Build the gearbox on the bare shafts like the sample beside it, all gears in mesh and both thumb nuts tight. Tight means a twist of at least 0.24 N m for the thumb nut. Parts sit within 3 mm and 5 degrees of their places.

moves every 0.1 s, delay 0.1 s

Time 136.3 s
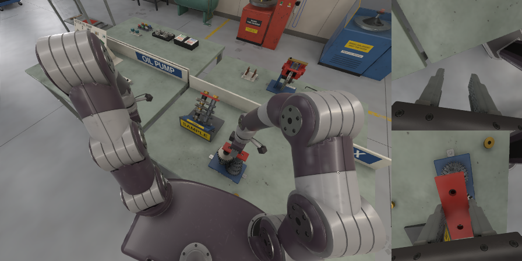C556 R549662328500600500445500416042e552547287 L436644350500600500542500409044e453535307

hold
R499499500
R498500502
R498501501
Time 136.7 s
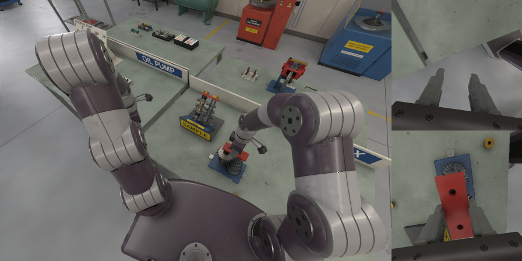C556 R549662328500600500445500416042e552547288 L436644350500600500542500409044e453535308

R499502500
R500503499
R501503499
R501503498
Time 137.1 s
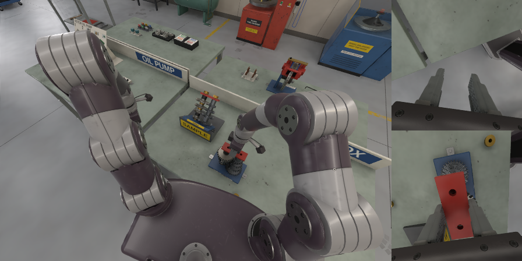C556 R548664328500600500445500416042e552548289 L436644350500600500542500409044e453535307

R501503499
R500503499
R500503499
R501503498
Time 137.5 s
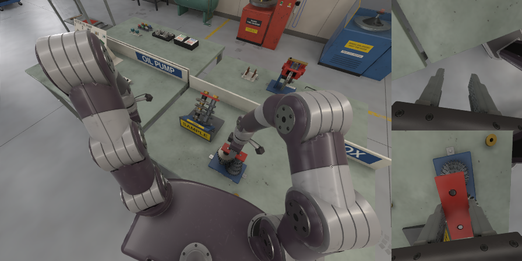C556 R548666328500600500445500416042e552550290 L436644350500600500542500409044e453535308

R501503498
hold
hold
R500500499500500499512
